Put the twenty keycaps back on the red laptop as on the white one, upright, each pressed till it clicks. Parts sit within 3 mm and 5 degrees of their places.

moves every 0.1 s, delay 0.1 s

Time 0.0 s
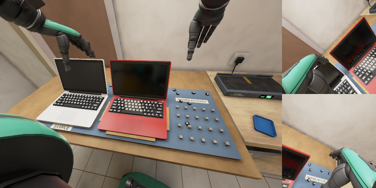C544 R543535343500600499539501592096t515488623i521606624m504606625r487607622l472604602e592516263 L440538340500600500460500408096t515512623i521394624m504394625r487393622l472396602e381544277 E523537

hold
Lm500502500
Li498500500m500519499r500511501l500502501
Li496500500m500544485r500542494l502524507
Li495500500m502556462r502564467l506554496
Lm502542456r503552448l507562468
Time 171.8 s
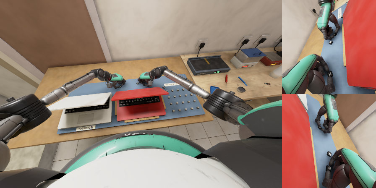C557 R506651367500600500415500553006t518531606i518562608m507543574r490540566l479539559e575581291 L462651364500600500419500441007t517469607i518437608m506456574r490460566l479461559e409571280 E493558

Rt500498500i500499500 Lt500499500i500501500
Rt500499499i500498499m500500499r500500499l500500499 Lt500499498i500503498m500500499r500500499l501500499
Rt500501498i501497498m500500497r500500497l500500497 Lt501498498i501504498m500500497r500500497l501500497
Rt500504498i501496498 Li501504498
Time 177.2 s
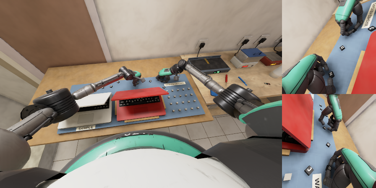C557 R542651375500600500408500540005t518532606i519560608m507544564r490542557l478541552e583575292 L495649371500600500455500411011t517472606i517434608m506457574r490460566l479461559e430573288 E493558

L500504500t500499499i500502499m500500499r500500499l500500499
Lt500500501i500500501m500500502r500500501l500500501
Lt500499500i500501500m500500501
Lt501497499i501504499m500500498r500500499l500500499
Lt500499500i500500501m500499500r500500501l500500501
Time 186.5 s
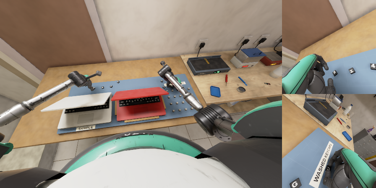C557 R560650361500600500599500511005t518532606i518560608m506544564r490542558l478541552e568591280 L415638353499600500543500410014t517473607i517432608m506457574r490460566l479461559e386566258 E493558

Rt500497500i500503500 L521474471499531501500
R500495500t500493501i499508500m500499504r500500502l500499502 L521474471499532501500
R499488499500499500500t498489500i498512499m500500506r500500504l500500503 L521474470499532502500
R494479495500495498500t498489500i498513499m500499507r500499503l500498505 L522474470499532502500
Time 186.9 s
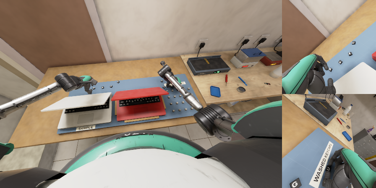C557 R560650361500600500599500511011t518528607i518564608m506544565r490542558l478541552e568591280 L423627342496600501501501400014t517473607i517432608m506457574r490460566l479461559e378556248 E493558

R487472490501490496500m500500506l500500503 L522475469499532502500
R479461485501485495500r500500502 L522475469500532501500
R474454481501481494500i500501500r500500502l500500502 L522476469500532501500
R471451478502479493500m500500501e516498494 L522478468500532501500
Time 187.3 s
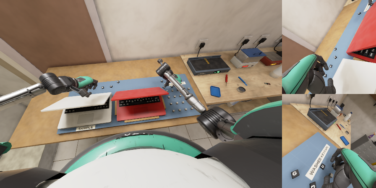C557 R555639358504600501597496523027t516517607i516576607m506543573r490541561l478540556e571592277 L432617329493600503458500409014t517473607i517432608m506457574r490460566l479461559e373546241 E493558

R469453475503478493500r500500502e515498495 L523479468501532501500
R467456472503478493500r500500502l501500501e501506486 L523482468501532501500
R466458470504478492500e487515477 L524485467501532501500
R466461468507478490500r500500502l501499501e486514475 L525492466501532501500
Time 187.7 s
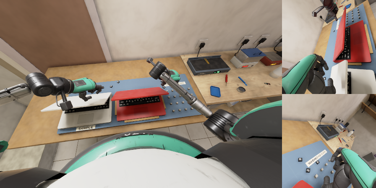C557 R545622350511599507587487547028t516517607i516577607m506543574r490541564l478540558e576592273 L439609318493599508427500432014t517473607i517432608m506457574r490460566l479461559e371538236 E493558

R466463467510478488500e494510479 L527501465501532501500
R466467466512477487500r500499501e497508477 L529515466501528501500
R466472465513476488500e497510470 L530527468502523500500
R467480463515475489500e501510459 L529537471502514500500
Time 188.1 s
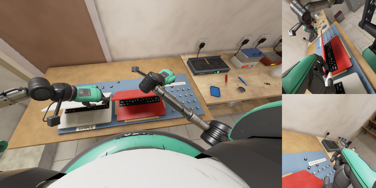C557 R530605336522594526563466570028t516517607i516577607m506543574r490541566l479539559e572597264 L451609303496599514404500474014t517473607i517432608m506457574r490460566l479461559e372539236 E493558

R467488461517475490500e510506454 L529543476502506500500
R469498461518473491500e527497463 L529546486502496501500
R471506464518471493500 L528546497503488501500
R477514473517470496500 L526542510503483500500e518542514
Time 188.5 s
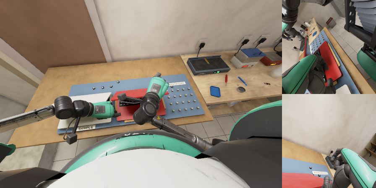C557 R517598323521582553530443576028t516517607i516577607m506543574r490540566l479539559e576599249 L463625294497599517401499484014t517473607i517432608m506457574r490460566l479461559e374549240 E493558

R483518481516471498500 L523535521503482500500
R488518489512475499500 L517525526502484500500
R491516493509480500500 L511517524502487501500
R494509497505488501500 L505508515501492501500
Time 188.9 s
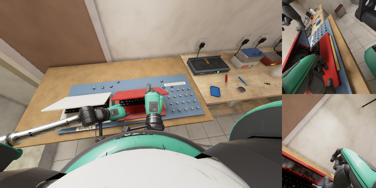C557 R509603314500568574499426568028t516517607i516577607m506543574r490540566l479539559e594591247 L472640299493598518407500462014t517473607i517432608m506457574r490460566l479461559e382566245 E493558

L501502506501497500500
L499500501
hold
hold
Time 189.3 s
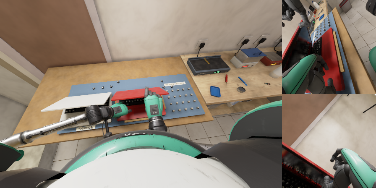C557 R507605314492564576493423564028t516517607i516577607m506543574r490540566l479539559e598588248 L474642303491598519410500456014t517473607i517432608m506457574r490460566l479461559e384569246 E493558

R500506509 L501506500
R499512518 L500513500
R498513521 L500516500
R498508518 L499513501
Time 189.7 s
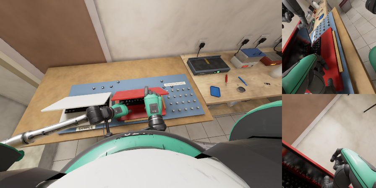C557 R507608317492564576493423564028t516517607i516577607m506543574r490540566l479539559e597589249 L474644303491598519410500456014t517473607i517432608m506457574r490460566l479461559e385570246 E493558

R499502512 L500508500
R499498509 L499508499
R499492510 L499508499i500499502
R499488513499500500500 Lt501500501
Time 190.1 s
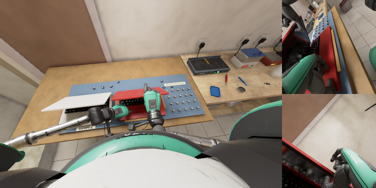C557 R507610322492564576493423564028t516517607i516577607m506543574r490540566l479539559e596589252 L474647304491598519410501456014t517474606i517433606m506457574r490460566l479461559e386572246 E493558

R498484519495500499500e498499513 Li500498503
R498480527490501498500t500502499e495500519 Li499498503
R497480533485501498500t500503499e490501524 Li499498504
R497482535482501498500 Lt501501502
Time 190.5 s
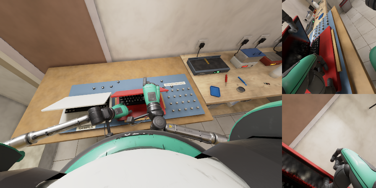C557 R506606328492568573492426567030t516515607i516577607m506543574r490540566l479539559e594589256 L474647304492598519410501456013t517473606i518433606m506457574r490460566l479461559e386572246 E493558

R496485537480500498500t499504499
R497487538480500498500 Li499497504
R497490538480500498500
R497492538480500498500e477494537 Lt502501501i499496504
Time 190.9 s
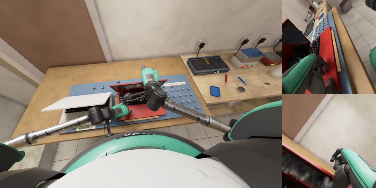C557 R504600341495586551491449585028t517516607i516577607m506543574r490540566l479539559e588590267 L474646304492598519410501456013t517473606i517434607m506457574r490460566l479461559e386572246 E493558

R497495539480500498500t498504498
R497498539481500498500 Li499495504
R497501539480500498500 Li499495505
R497503539480500498500t497503498 Lt502502502
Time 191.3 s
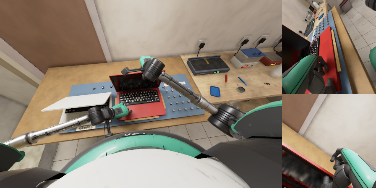C557 R503599354497597526490474596027t517517607i516577607m506543574r490540566l479539559e578588281 L474646304492598519410501456013t517473606i517434607m506457574r490460566l479461559e386572246 E493558

R498505538480500498500t497503499 Li499494505
R498507537482500498500
R498508533487500498500
R498507529 Li498493505
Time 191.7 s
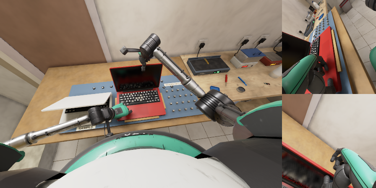C557 R502601366500600499489501599027t516518607i516577607m506543574r490540566l479539559e567582293 L474646304492598520410501456013t517473606i517434607m506457574r490460566l479461559e386572246 E493558

R499506522t498502498
R500505517500501500500 Li498492505
R501503511
R501501506500500500500
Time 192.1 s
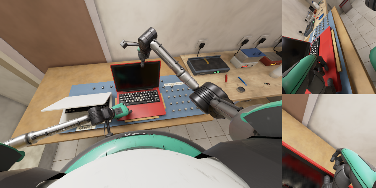C557 R501603374501600493489507599027t516518606i516577607m506543574r490540566l479539559e562578298 L474646304492598520410501456013t517473606i517434607m506457574r490460566l479461559e386571246 E493558

Li498491505
hold
R501502503t499501499 Li498491506
R501499501t500499500i500495500 L499504499i498490506
R502495497t501499500 L499495499
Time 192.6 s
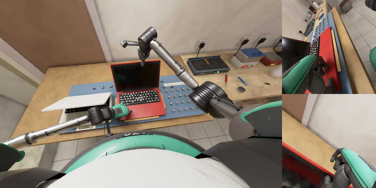C557 R501603375501600493489507599026t515518606i516576607m506543574r490540566l479539559e562578298 L474646304492598519410501456013t517473607i517434607m506457574r490460566l479461559e386571246 E493558

R502486495i500495500 L501486504500501501500
R501474496i501495500 L504478513501503501500t500500499
R506471502500497500500t500501500i500499500 L505471524501506501500t499499498i501504497
R516480511501491500500t500504499i500497499m500500498r500501498l500500499 L502467535501510501500i502507496
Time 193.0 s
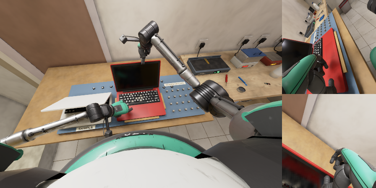C557 R501596373501600493489507599024t516518606i517570607m506543574r490540566l479539559e562577298 L475640306492598520409501459020t519475607i515424613m506457574r490460566l479461559e385570247 E493558

R530493522501484500500t501504500i500498500m500500501r499500500l500500501 L496468544502512501500i502507496
R540501530502477500500t501504500m500500501l500500501 L489471549502513501500
R546508532502474501500t501504501r500500501l500500501 L479478547501514501500
R547515530502473502500t501505500 L469484543502514500500i500501499
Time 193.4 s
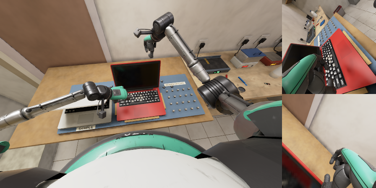C557 R514593382502600496465505593018t517522606i517568607m506543574r490540566l479539560e569573300 L472628324494597524403500475015t518474606i518432608m506457574r490460566l479461559e385564258 E493558

R543526521502473502500t500501500i500498500m500500499l500500499 L459494535502513500500
R536538509503474501500t500501500i500500501m500501500 L451503527502512500500
R529550496502477501500i500499500m500500499 L449512523502512500500
R524555488501479501500t500502500i500501500m500500501 L451517524503511500500
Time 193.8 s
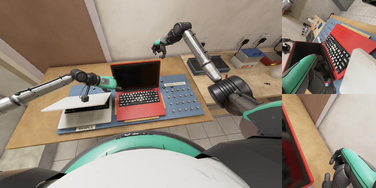C557 R530605389501600499434502575015t517525606i517567608m506544574r490540566l478539559e577572298 L455627338498596527400500492014t518474606i518432608m506457574r490460566l479461559e384558261 E493558

R520557483500480500500t500501500 L457522529503511500500
R518557481501481500500 L465526536502511500500
R517555479501482500500 L478528540502511500500
R516552479500483500500 L493529540502511500500
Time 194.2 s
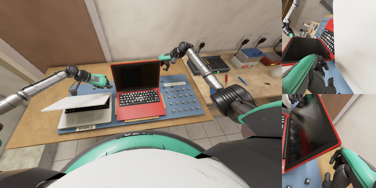C557 R538628383500600500416500554014t517526606i517568608m506543575r490540566l478539559e580576293 L440636351503595530400501507014t518474606i517432608m506457574r490460566l479461559e388562265 E493558

R513545481500485500500 L507525534503509501500
R509536485500488500500 L518519523502507501500
R506524489500492500500 L517511513502505501500
R503510495500496500500 L509505505
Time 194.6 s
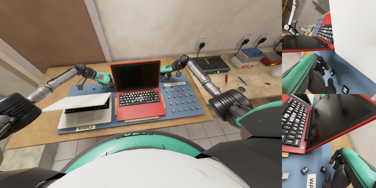C557 R542645376500600500407500537014t517526606i517568608m506543575r490540566l478539559e579580289 L443646363507595531402501519014t518474606i517432608m506457574r490460566l479461559e404568278 E493558

L501501501
R499499500
hold
hold
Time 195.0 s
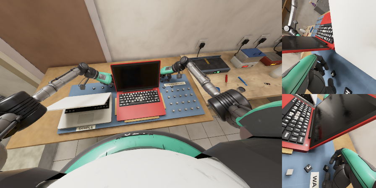C557 R543646375500600500406500535014t517526606i517568608m506543575r490540566l478539559e579580290 L445646364507594532402500521014t518474606i517432608m506457574r490460566l479461559e407569281 E493558

hold
R499504502500499500500t500502500 L503506501500498500500t500497500i500502500
R497509503500498500500t500503499i500497499m500500498r500500499 L505511501500497500500i500502499m500500499
R497510502t500502500i500498500m500500499r499500500 L505512500t500499500i500502500m500500501
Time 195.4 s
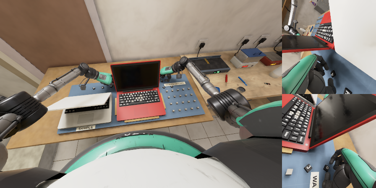C557 R542647376500600500406500534013t517527606i517568608m506543575r490540566l478539559e578580290 L445648364506594532402500519013t518473606i517433608m506457574r490460566l479461559e407569281 E493558

R499508501i500499500 L501508500
R500504500t500502499i500497499m500500499r500500499l501500499 L500504500t500498499i501503499m500500499r500500499l500500499
Rt500499500i500499500m500500501r500500501l501500501 Lt499500500i500500501m500499500r500500501l500500501
Rt500501499i500497499m500500499r500500499l501500500 L500500499t500498500i500502500m500500499r500500499l500500499
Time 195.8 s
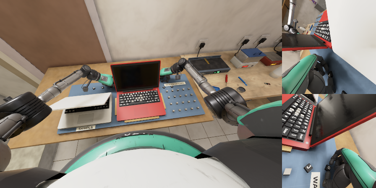C557 R542650376500600500406500534011t517529606i517566607m506543573r490540565l478539559e576579292 L446651364506594532402500518011t518472606i518435607m507457574r490460566l479461559e410570281 E493558

Rt501500501i500499501m500500501r500500501l500500501 Lt500497499i500503499m500500497r500500497l500500498
Rt500501500i500499500 Ll501500497
Rt500501501 Li500503499m500500497r500500497l501499497
Lt500501501i500498501m500500502r500500502l500500502
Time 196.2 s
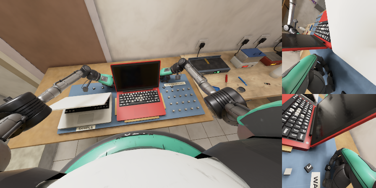C557 R542650376500600500406500534009t518529606i518564608m506543573r490540566l479539560e576580292 L446651364506594532402500518006t517469605i518438606m507457571r491460563l479461557e410570281 E493558

Lr499499503
Ll500500503
Lt500498501i500502501m500500502r500500502
L501500500t500496501i500504501
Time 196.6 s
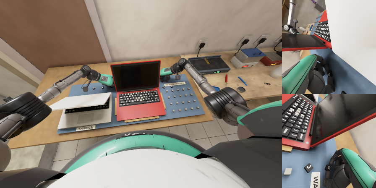C557 R542650376500600500406500534008t517530607i518564607m506543574r490540566l479539560e576580292 L446651364506594532402500518008t517469606i518437607m507457573r490459565l479461559e410570281 E493558

L502500499
L502500499t500496500i500505500
Lt500500499i500501499
Lt501497497i501503498m500500498r500500498l500500498
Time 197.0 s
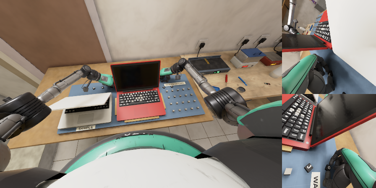C557 R542650376500600500406500534008t517530607i518564607m506543574r490540566l479539560e576580292 L447650364506594532402500518004t517467607i518440608m507457574r490460566l479461559e409570281 E493558

Lm500500497r500500497
Lt501496498i501504499m500500497l501500497
Lm500500497r500500497
Lm500500497r500500497l501500498
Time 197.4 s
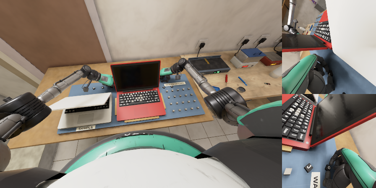C557 R542650376500600500406500534008t517530607i518564607m506543574r490540566l479539560e576580292 L447651364506594532402500518004t518467606i519440608m507457571r491460563l479461557e409570281 E493558

Lt500496498m500500497l500500498
L500496500m500500497r500500497l500500498e495495501
L498491499e491494498
L487486495500497500500t500497499i500503498m500500497r499499498l500499498e481493491
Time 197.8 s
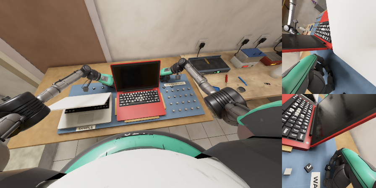C557 R542650376500600500406500534008t517530607i518564607m506543574r490540566l479539560e576579292 L447650364506595532402500518004t518467606i519440608m507457567r491460560l479461554e409570281 E493558

L477483489500495500500t500498499i500502498m500499499l500499499
L478476475500493500500m500499500r499498500l500499500
L490470462500493500500m500500502r500499501l500500501
L509467456500492500500
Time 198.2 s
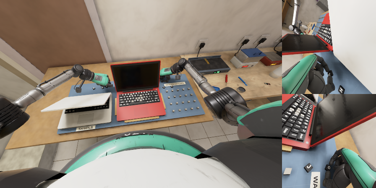C557 R542650376500600500406500534008t517530607i518564607m506543574r490540566l479539560e576580292 L439642357503595533401500511005t518467606i518440608m507456566r490459559l479459553e398567274 E493558

L528469458500491500500
L547476468500491500500i501503499
L557486479499490499500t500497499
L563495491499490499500i501504499m500499499r500500499e510505515
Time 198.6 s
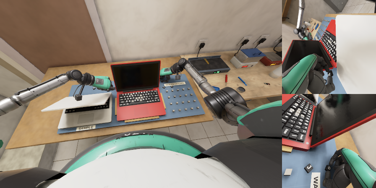C557 R542650376500600500406500534008t517530607i518564607m506543574r490540566l479539560e576580292 L451631342498594533400499498004t518467606i518440608m507456568r490459560l478460554e385560261 E493558

L563502497499491499500t500498499i500503499
L558512503500494499500
L549521506500496500500m500500501r500500501
L535526507500499500500
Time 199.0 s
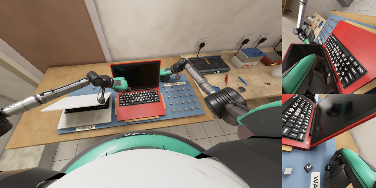C557 R542650376500600500406500534008t517530607i518564607m506543574r490540566l479539560e576580292 L475633341496595532401500487005t518467606i518440608m507455567r490459559l478460554e391564268 E493558

L523526507500502500500t500497499
L510518505i501504498m500500499r500499499
Lt500496499m500500498l500499499
Lr500499498
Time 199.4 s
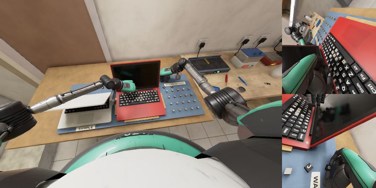C557 R542650376500600500406500534008t517530607i518564607m506543574r490540566l479539560e576580292 L484641343496595532401500489005t518468607i518440608m507456567r490458560l478460554e401571274 E493558

Lt499497499i500503499r500500499
Lm500500501r500501500l501501500
L501502501r500501501l501501501
L503505503500498500500m500500502
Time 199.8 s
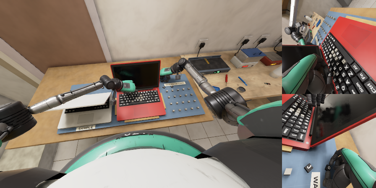C557 R542650376500600500406500534008t517530607i518564607m506543574r490540566l479539560e576580292 L484641343496595532401500489005t517467607i518440608m507456566r490459559l479459553e401571274 E493558

L504508503500497500500
L502508502
L500506501
L500502500
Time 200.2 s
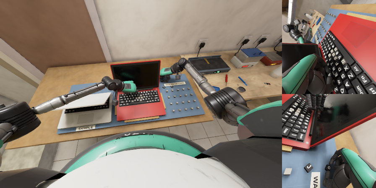C557 R542650376500600500406500534008t517530607i518564607m506543574r490540566l479539560e576580292 L484644344495595532401500486005t517467607i518440608m507456568r490459560l479460554e403572274 E493558

hold
hold
Rt500505500i500496501 Lt500498499i500501499
L500500500t500499500i500501500
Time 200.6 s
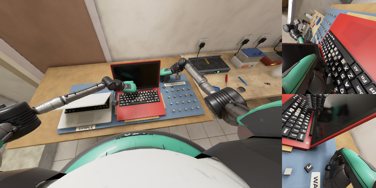C557 R542650376500600500406500534008t517530607i518564607m506543574r490540566l479539560e576580292 L485644345495595532401500486005t517468607i518440608m507456568r490459560l479460554e403572274 E493558

Ri500495500 Lt500501500i500499500
Rt500501500 Lt500502500i500498500
Rt501500498i501497498r500500499l500500499 Lt500503500i500497500
Rt501502497i501496497m500500497r500500497l501500497 L500499500t500504500i499496500
